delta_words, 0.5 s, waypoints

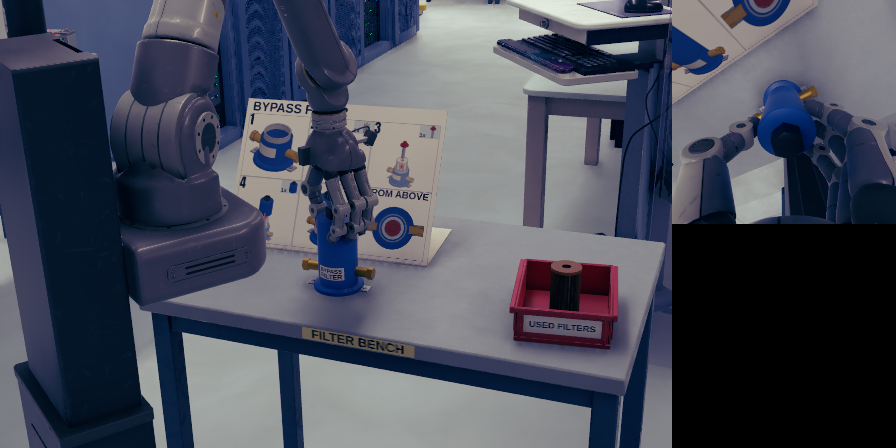R -24 645 1613, 2 100 -3, 60 -3 -80, 64, tips 0 -42 176, 30 35 178, 0 46 178, -30 33 177. Base. Camera 768, -1 37 93, 100 3 0

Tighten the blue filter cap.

R right 1 away 1 cw 7 close 15t500533490i500485497m500477496r500487497 B500500500
